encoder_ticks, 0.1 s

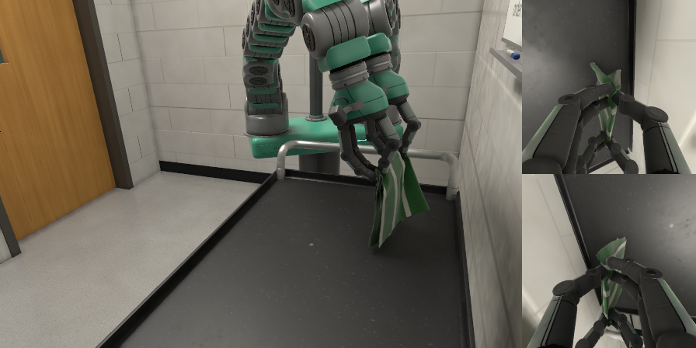R joints 14 20 -9 4 24 30 136, 836 -122 1007, 21 26 -94, -62 -71 -33, 0, tips 0 -8 145, 12 6 146, -12 7 147. L joints -21 18 -5 8 -12 29 -103, 757 -51 1007, 27 20 -94, 62 71 33, 0, tips 0 11 145, 12 -3 146, -12 -3 147. Camera 1387 -367 1252, -92 8 -39, 11 99 -6
2204,2272,1948,2098,2316,2385,3591,0,0,-8,145,12,6,146,-12,7,147,1812,2248,1990,2138,1911,2377,876,0,0,11,145,12,-3,146,-12,-3,147

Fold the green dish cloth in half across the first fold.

2190,2263,1964,2123,2387,2344,3549,0,0,14,132,12,-11,137,-12,-13,137,1841,2249,1960,2140,1851,2369,885,0,0,-12,133,12,13,137,-12,15,137
